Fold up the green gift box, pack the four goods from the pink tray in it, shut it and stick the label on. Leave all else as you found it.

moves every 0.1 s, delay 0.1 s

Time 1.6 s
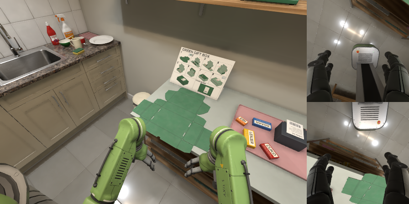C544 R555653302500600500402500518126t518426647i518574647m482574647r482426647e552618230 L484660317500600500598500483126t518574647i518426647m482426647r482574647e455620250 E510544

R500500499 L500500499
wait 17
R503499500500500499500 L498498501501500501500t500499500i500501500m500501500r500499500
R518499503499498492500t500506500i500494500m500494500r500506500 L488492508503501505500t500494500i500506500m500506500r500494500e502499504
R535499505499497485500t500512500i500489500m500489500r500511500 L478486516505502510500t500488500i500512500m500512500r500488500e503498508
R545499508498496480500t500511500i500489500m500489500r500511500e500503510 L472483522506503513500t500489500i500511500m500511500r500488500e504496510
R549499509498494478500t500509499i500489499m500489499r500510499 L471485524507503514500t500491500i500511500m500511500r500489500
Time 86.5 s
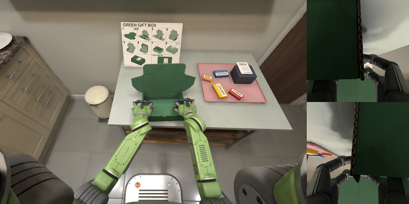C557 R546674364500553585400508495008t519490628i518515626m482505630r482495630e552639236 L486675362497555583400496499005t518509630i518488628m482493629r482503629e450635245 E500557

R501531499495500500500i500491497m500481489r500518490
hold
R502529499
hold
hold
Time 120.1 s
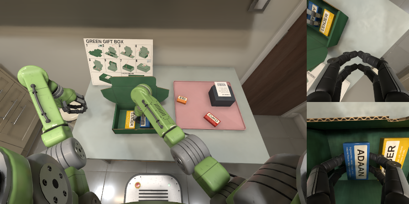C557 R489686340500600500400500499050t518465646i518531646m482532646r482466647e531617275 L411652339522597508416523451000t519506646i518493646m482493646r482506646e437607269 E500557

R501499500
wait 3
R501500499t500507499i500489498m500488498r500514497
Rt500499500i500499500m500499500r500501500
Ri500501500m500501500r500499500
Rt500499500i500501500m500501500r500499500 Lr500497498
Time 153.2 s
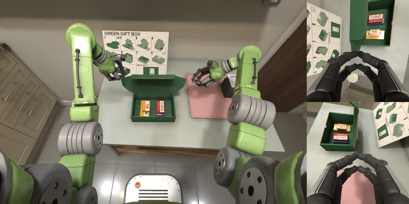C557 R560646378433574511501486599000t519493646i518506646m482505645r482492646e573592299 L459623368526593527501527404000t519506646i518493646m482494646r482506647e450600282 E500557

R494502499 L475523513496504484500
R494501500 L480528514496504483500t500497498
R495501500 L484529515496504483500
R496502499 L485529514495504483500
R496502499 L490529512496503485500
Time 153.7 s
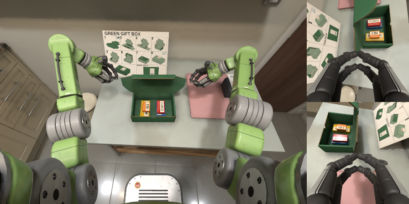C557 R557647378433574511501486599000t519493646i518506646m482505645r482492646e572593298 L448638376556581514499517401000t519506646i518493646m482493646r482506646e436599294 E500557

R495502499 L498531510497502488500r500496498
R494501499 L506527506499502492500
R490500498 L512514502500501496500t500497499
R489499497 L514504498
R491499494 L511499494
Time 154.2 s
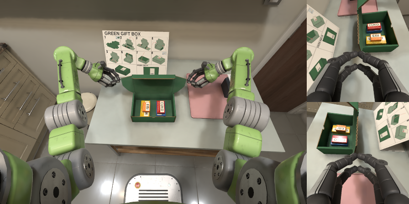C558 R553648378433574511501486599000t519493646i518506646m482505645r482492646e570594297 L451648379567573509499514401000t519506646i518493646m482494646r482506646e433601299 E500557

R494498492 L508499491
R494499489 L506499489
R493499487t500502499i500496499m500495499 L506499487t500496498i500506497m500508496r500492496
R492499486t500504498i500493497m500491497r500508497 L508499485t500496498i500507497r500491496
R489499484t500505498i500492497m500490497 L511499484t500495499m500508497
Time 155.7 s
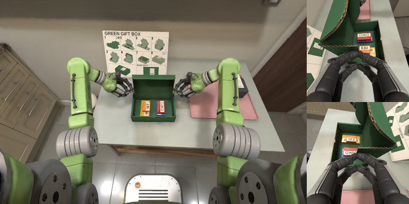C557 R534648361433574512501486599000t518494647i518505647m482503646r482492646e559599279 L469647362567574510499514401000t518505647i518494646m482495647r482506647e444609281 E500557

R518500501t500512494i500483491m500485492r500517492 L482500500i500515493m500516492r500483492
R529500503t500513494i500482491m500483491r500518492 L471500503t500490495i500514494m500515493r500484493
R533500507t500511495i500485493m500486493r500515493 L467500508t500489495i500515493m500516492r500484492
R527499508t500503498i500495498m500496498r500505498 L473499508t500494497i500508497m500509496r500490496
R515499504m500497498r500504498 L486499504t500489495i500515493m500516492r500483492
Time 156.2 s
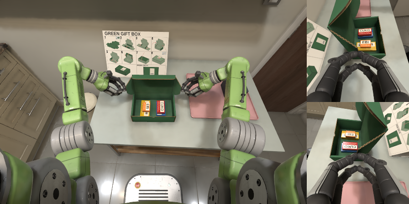C557 R547648364433573511501486599000t518494647i518505647m482504646r482493647e564597284 L457648365567573510499514401000t518504647i518493647m482494647r482505647e439606285 E500557

Rt500503498i500495498 L496499500t500488493i500517491m500518490r500481490
Li500518491m500519491
Rt500503498i500496497 Lt500486493i500520490m500520489r500479489
Rr500504498 Lt500482490i500525486m500526485r500474484
Ri500496498m500496498e501523503 Li500526485m500527484r500473483e499512503
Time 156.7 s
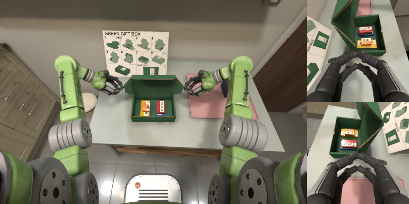C557 R548647364433574512501486599000t518493646i518506646m482505646r482492646e565597284 L456647366567574510499514401000t518504646i518494646m482495647r482505647e438606286 E500557

R500501501 L501500500t500485491i500522487m500523486r500477486
L501500500t500491495i500513493m500514492r500486492
Lt500498498i500503498m500505497r500496497
Lt500499499i500503499m500504498
Li500503499m500504498r500496498
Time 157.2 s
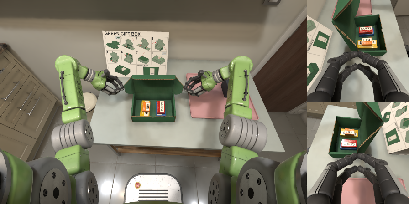C557 R548648365433574511501486599000t518493646i518506646m482505646r482492646e565597284 L456648366567574510499514401000t518505646i518493646m482494646r482506646e438609286 E500557

Ri500496498m500497498r500503498e501494503 Li500503499m500504498e500494502
R500498501500499500500t500496500i500503500m500503500r500497500 L501499501500501500500t500504500i500497500m500497500r500503500
R500497504500498500500t500483501i500517501m500518501r500484501 L501498504500502500500t500518501i500483501m500483501r500517501
R499499505500497500500t500474501i500528501m500528501r500475501 L501498506500503500500t500525500i500474501m500473501r500527500
R499498506501497500500t500478500i500525500m500525500r500477500 L501497507501503500500t500523500i500477500m500475500r500524500
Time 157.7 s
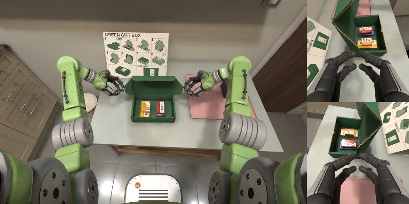C557 R548649366433573510499486599026t518477647i518519647m482519647r482479647e565597287 L456649367567574508496514401026t518521647i518480647m482480647r482520647e438608289 E500557

R499498506501497500500r500486499 L501497506501503500500m500485499
R499496505501497500500i500506500m500506500r500495500 L501497505501503500500t500505500
R499496505501497500500t500499500i500501500r500499500 L501497505501503499500t500501500i500499500m500499500r500501500
R499497505500497500500t500501500 L501497505501503499500t500499500
R499498505500497500500m500499500 L501497506500503500500
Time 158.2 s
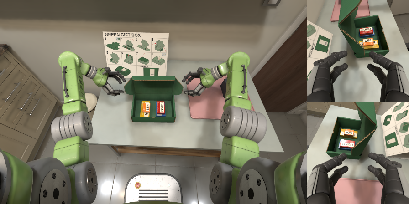C557 R548648370432573506493485599052t518466646i518534647m482534647r482466647e566595292 L457648371568573505491516402051t518534647i518466647m482466647r482534647e437606294 E500557

R499498505501497501500 L502497506500503500500m500501500
R499498505501497501500t500501500i500499500r500501500 L502497506501503500500
R499497506501497500500m500499500 L501498505501503500500i500501500m500501500r500499500
R499497505501497500500 L501497505501503500500
R499497505500497500500 L501497505501503500500
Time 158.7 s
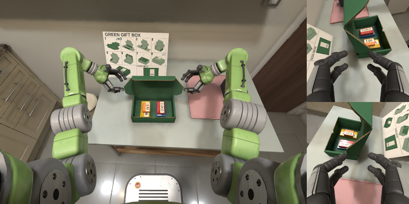C557 R547647373431573503488484598050t518467646i518533647m482533647r482467647e567593297 L458647374569573501485516402050t518533647i518467647m482467647r482533647e436603299 E500557

R499497505500497500500 L501497505501503500500
R499497505501497500500 L501498505500503500500
R499498505501497500500 L502497506500503500500
R499497505501497500500 L502497506501503500500
R497497504 L503497503501502500500
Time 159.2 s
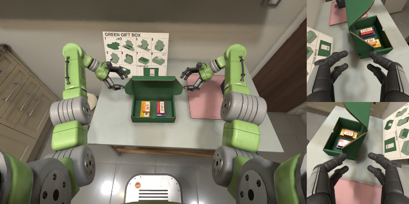C558 R547646376431572500482483597050t518467646i518533647m482533647r482467647e568591302 L459646378569573498479517404050t518533647i518467647m482467647r482533647e436600304 E500557

R494498501500499500500 L506498500500502500500
R490499496500499500500 L510498496
R487498492 L514498492
R484499490 L516499490
R483499491 L516499490t501499500
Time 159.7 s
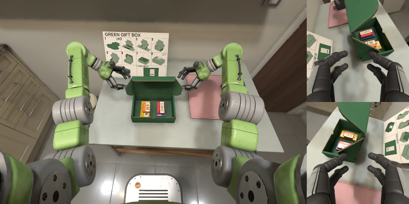C558 R541646375431573499481483597050t518467646i518533647m482533647r482467647e565592300 L464646376569573497478517404050t518533647i518467647m482467647r482533647e438600302 E500557

R483499493 L516499493
R483499495 L517500495
R485501494501500501500 L515502494502500499500
R488504491503500501500 L512504491503500499500
R493507485505500500500t500501500 L507507485505500500500
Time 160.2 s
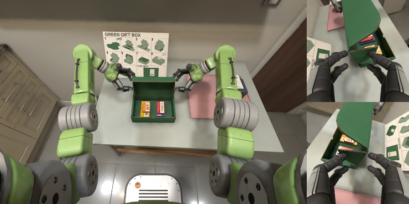C558 R533647372431572500480481596050t518467646i518533647m482533647r482467647e561594295 L472647373569572498478519404049t519532647i518467647m482467647r482533647e442604297 E500557

R496510480507500500500 L503509480507500500500
R498513479509500500500e498509484 L501513478509500499500e503526471
R499515481510500500500 L501515480509500499500
R499517483510501500500t501500501 L501518483510500500500
R499519483510501500500 L500519484510500500500
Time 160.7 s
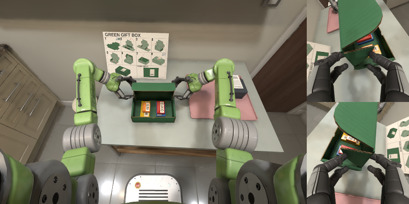C557 R532654363431572512481466592050t518468647i518534647m482533647r482467647e559601281 L472654364569572509478534409050t519532647i518466647m482467647r482533647e444616283 E500557

R500520484511500500500i500498499 L500519484511500500500
R500519483513500500500i500497499 L500519484512500500500i500503500
R499518481512500500500 L500518482512500500500t499500500
R499514480511500500500t500501499i500496499 L500514480511500499500
R499508486507500500500i500495500 L500509486507500500500i500504500
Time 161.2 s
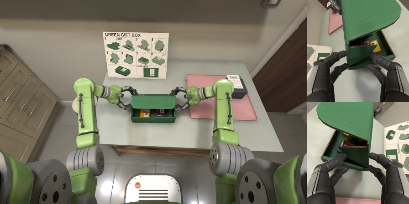C557 R532663355431568526481448583052t519467647i518535646m482533647r482467647e556608265 L472662356569568524478552417051t518533647i518465647m482467647r482533647e447626266 E500557

L501504494i500505499
R500501500i500494500 L501501499500500500500
Li500506499
Ri500496500m500498500r500502500 Lt501499499i500506499
Rt500507499i500493499m500493499r500507499 L499499499t501501499i500504499m500498500r500502500
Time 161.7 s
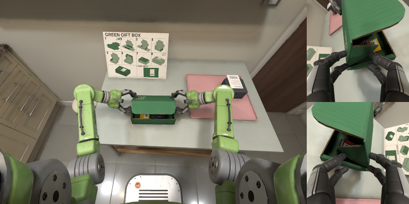C557 R532664354431567528481446582052t519465647i518534647m482533647r482467647e556609263 L472663355569567525478554419051t518533647i518466646m482467647r482533647e447627264 E500557

Rt499510498i500488498m500487497r500512498 L492494499i500503500
Rt499511498i500486497m500487497r500512497 L484487499499499500500
Rt500508499i500489498m500495499r500505499 L487473497495498502500
Rt500506499i500492499m500503501r500498501 L497460495490496505500i500499500
Rt500504499i500494499m500506501r500494501 L506453493486495507500t500500501i500497500
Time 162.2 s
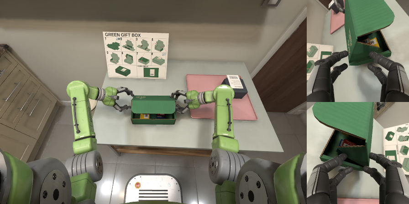C557 R532663354431567528481446582051t519466647i518534647m482521645r482478645e556609263 L468654354567571523479547415050t519534646i518469646m482465647r482534647e446622266 E500557

Rt500503499i500495499m500506501r500494501 L511452492485494507500
Ri500496500m500505501r500495501 L519462491484494507500
Rt500502500i500497500m500504501r500496501 L527475491484494507500e509480513
Rt500501500m500503501r500497501 L534488491484494508500e512487514
Rm500503500r500497500 L538495491484494508500
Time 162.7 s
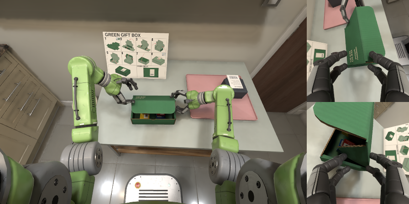C557 R532664354431567528481446582053t518466646i518535647m482528646r482471646e556609263 L478638350554584508485519403052t519535647i518466646m482465647r482534647e450611272 E500557

Ri500497500 L540499491484494507500e515489514
Re500502500 L539500491484494507500e515489515
Rt500503500i500494499m500498500r500502500 L537501491485494506500
R499500499t500505499i500491498m500494499r500506499 L533502492487494506500
Rt500506499i500490498m500493499r500507499 L527507494491496504500
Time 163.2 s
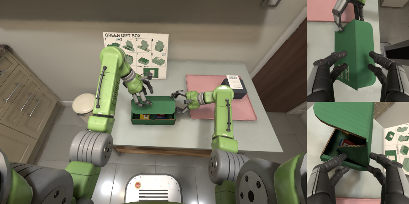C557 R532664354431567528481446582052t518467647i518535647m482528646r482471646e555610263 L498640345543590489495490401052t519535647i518466646m482465647r482534647e458605278 E500557

Rt500505499i500492499m500497499r500503499 L521512496496498502500
Rt500503499i500494499m500501500r500499500 L515515496500499500500
Rt500502500i500495500m500503501r500497501 L510514495503500499500
Ri500496500m500504501r500496501 L505513492506500499500
R500499499t500502500 L501513489508500500500
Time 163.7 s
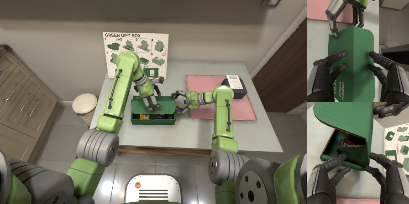C557 R532665354431567528481446582053t518465647i518534646m482527646r482472646e555610263 L505646343542590490497490400052t519535647i518466646m482464647r482535647e460609276 E500557

R506494499m500503500r500497500 L499513487510500500500m500502500
R512488500m500501500r500499500e503503503 L499514487509500499500e498513484
R515484502501499500500t500509498i500494499m500496499r500504499 L499512490505500499500e496513483
R515484505501497500500t501515498i500489498m500489498r500511498 Lm500508500
R510489511503493498500t500502500i500502500m500504501r500497501 L499502498500500500500m500508500
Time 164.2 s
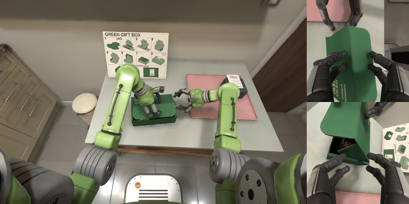C557 R538658355431567527479445581040t518471646i518527646m482525645r482474645e557609265 L505649339542591502497503400052t519535647i518466646m482462647r482535647e458615267 E500557

R504494515504492497500 Lm500508500
R500498509503495498500t500495501 Lm500508500
Rr500496500
Lm500506499
L499499498m500506499
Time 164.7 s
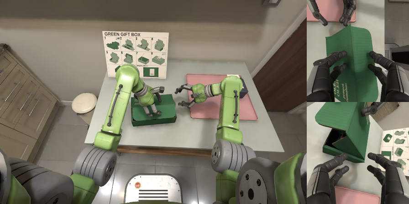C557 R539657358431568525471443577048t518468647i518532646m482532647r482468647e559608269 L505649339542591502497503400052t519535647i518466646m482465647r482535647e458614266 E500557

hold
R499499500500499500500 L500500499500500500500
R499498501501498500500 L499500498
R500497504502496499500e502504507 L499500497m500504499e500499499
R500498512505492497500e502503506 Le499500499
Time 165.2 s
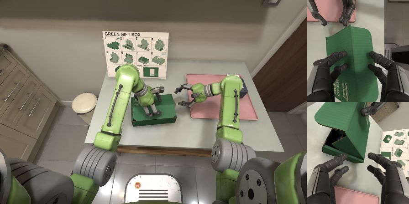C557 R539656359430568524469442575048t518468647i518532646m482532647r482467647e559609271 L505649339542591502497504400052t519535647i518466646m482467647r482535647e458614266 E500557

R499498520507487496500 Lm500503499
R497498525508484495500
R495498526509483495500 Lm500503500
R492501523509484495500 Lm500502500
R489502520509485495500
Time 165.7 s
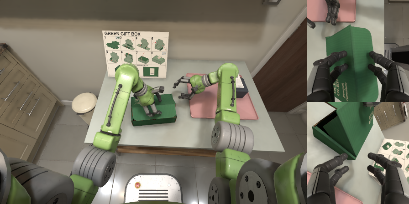C557 R537656371430570514446436555048t518468647i518532646m482532647r482467647e561606287 L505648338542591502497504400052t519535647i518466646m482468646r482535647e458613266 E500557

R486504516509486494500
R482506514509486495500 Lm500500501
R478509512508486495500 L499500498499500499500
R474511511508486495500 Lm500500501
R472513510509486495500
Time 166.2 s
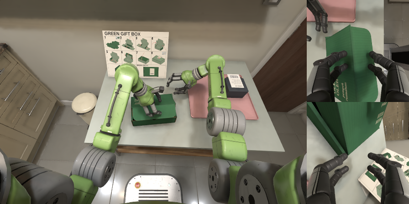C557 R527660379434575507430435529048t518468647i518532646m482532647r482467647e558605298 L505648338542591502497503400052t519535647i518466646m482467647r482535647e458613266 E500557

R471513509509486495500 L500500499500500500500m500500499
R472514508508487496500 Lm500500499
R473515507507488496500
R476519503505492497500
R479522499503496498500
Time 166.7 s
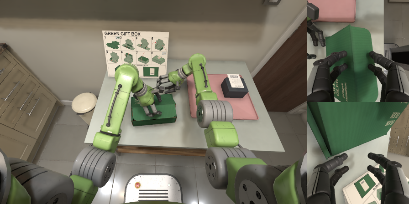C557 R513669383438579502421438504048t518468647i518532646m482532647r482467647e551606305 L505648338542591502497503400052t519535647i518466646m482466646r482535647e458613266 E500557

R481525495 Lm500500501
R484522495
R490514496
hold
R500500498
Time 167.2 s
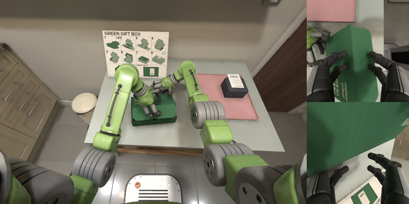C557 R507678382439579502421439502048t518468647i518532646m482532647r482467647e548609306 L505648338542591502497503400052t519535647i518466646m482465647r482535647e458613266 E500557

hold
R499500498500500500500e500492503 L500500499500499500500e500495499
R496500496500497500500e498490506 L501500499500496500500e499497497
R492499494501494500500e497493507 L502500499501493500500
R490499493500492500500 L502502498503492500500
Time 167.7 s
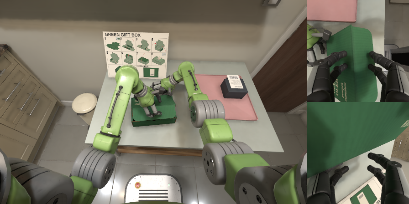C557 R505679381439579499421439498048t518468647i518532646m482532647r482467647e547608307 L505650338542591504502503400052t519535647i518466646m482465647r482535647e458614264 E500557

R490498494500492500500 L502502499506492500500r500499500
L501504500511495500500m500500499
L500506502514499501500
L499508506513500501500
L499509510510500501500r500499499
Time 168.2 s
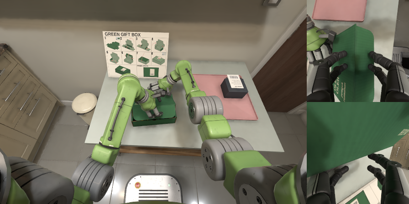C557 R503679379439579494421439492049t518468647i518532646m482532647r482467647e546606309 L506652340540589523509521403052t519535647i518466646m482466646r482536647e456620257 E500557

R500499499 L499510512r500498499
L499511511503500500500
L500512503506500500500r500497500
L500513494511500501500r500496500
L501513489514500501500
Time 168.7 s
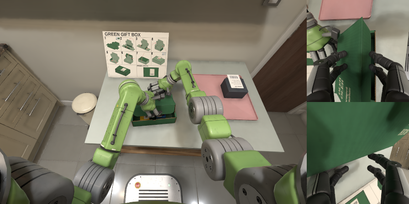C557 R503679379439579494421439493049t518468647i518532646m482532647r482467647e546606309 L506657343540586533509532406052t519535647i518466646m482465646r482537646e455624253 E500557

L501513488514500501500m500501501r500495501
L501513489514500501500
L501511490511500501500m500504500
L501507492500500500500m500505500r500496500
L500503494488500499500m500506500
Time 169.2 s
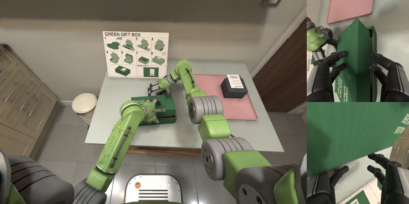C557 R503679379439579494421439492049t518467647i518532646m482532647r482467647e546606310 L506663339538580547508547412052t519535647i518466646m482460647r482535647e450628241 E500557

L500501496483500498500m500508499
L501501496482500498500m500510499
L501502495483500498500m500511499r500501500
L500503495485500499500m500511499r500503500
L500508495490500499500m500511499
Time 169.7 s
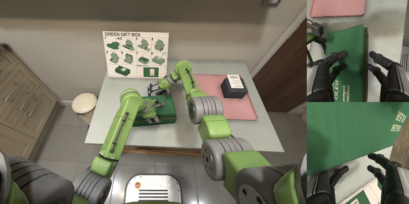C557 R503679379439579494421439493049t518468647i518532646m482532647r482467647e546606309 L506664337541589522509520403052t519535647i518466646m482464647r482532647e455624252 E500557

L500512496495500500500
L500514496497500500500
L500513497m500505499
L500508498498500499500
Lm500502499
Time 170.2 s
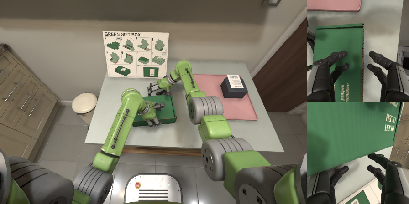C557 R503679379439579494421439493049t518467647i518532646m482532647r482467647e546606309 L506669336541590518509515402052t519535647i518466646m482470646r482534647e455624253 E500557

Lm500501500
Lm500500501
Lm500499501
hold
R501497500t500504500i500497500m500496500r500503500 L500500499500500500500t500496500i500503500m500503501r500497500
R507489506t500505500i500496500m500495500r500505500 L500493499t500491500i500509500m500508501r500491500
R514479512i500496500r500505500 L500484499t500488500i500512500m500511501r500488500
R522471512t500504499i500495499m500494498r500506499 L501478500t500487500i500512500m500511500r500488500
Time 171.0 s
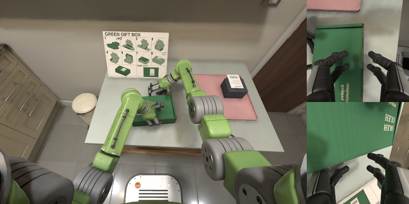C557 R505676381439579495421439493042t518471647i518530646m482529647r482470647e547603311 L506667336541590517509514401041t519528647i518471646m482473647r482529647e455623253 E500557

R528469507t500511497i500485497m500485496r500514496 L498479499500501501500t500494500i500505500m500505500r500495500
R535467503t500502500i500498500m500497500r500503500 L491481501502506504500t500496500i500505500m500503500r500495500
R539469501499501499500t500497501i500503501m500504501r500497501 L483483503505511506500t500497499i500504499m500505499r500496499
R538481503496508494500m500508502 L479485504506513507500t500492497i500510497m500511496r500489496
R535493506493515489500 L478486504506513508500t500498500i500501500m500502500r500498500
